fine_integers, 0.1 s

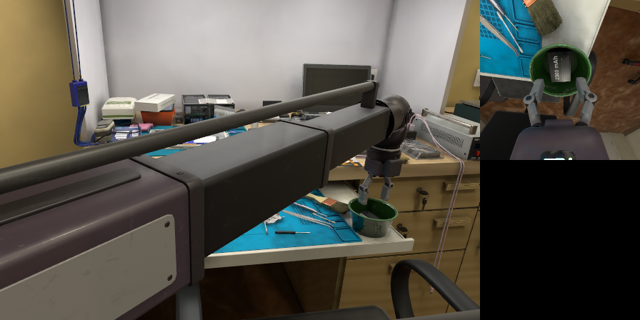R 750 571 76, 0 0 -100, 98 21 0, 49. Camera 325 -67 429, 17 92 -36, 98 -17 3
74958,57088,7647,-19706,-24393,3,4932

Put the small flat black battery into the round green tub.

74954,57093,10531,-19706,-24395,1,4932
